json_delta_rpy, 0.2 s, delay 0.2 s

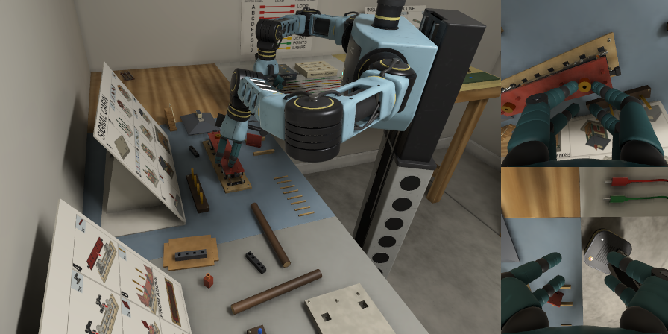R 364 -178 100, 0 0 -100, -89 -46 0, 57, tips 19 -37 119, 19 36 119, -19 36 119, -19 -36 119. L 431 198 69, 23 2 -97, -8 100 0, 16, tips 19 16 131, 19 -16 131, -19 -15 131, -19 15 131. Base. Camera 282 959 588, 8 -81 -58, -99 -13 4

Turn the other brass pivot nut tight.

{"left": {"position": {"x": -3.1, "y": -5.7, "z": -0.2}, "rotation": {"roll": -0.2, "pitch": 0.2, "yaw": -21.5}, "grip": 0.01, "thumb": {"thumb_x": 0.0, "thumb_y": -1.2, "thumb_z": -0.4}, "index": {"index_x": 0.0, "index_y": 1.8, "index_z": -1.0}, "middle": {"middle_x": 0.0, "middle_y": 1.3, "middle_z": -0.8}, "ring": {"ring_x": 0.0, "ring_y": -1.9, "ring_z": -0.5}}}
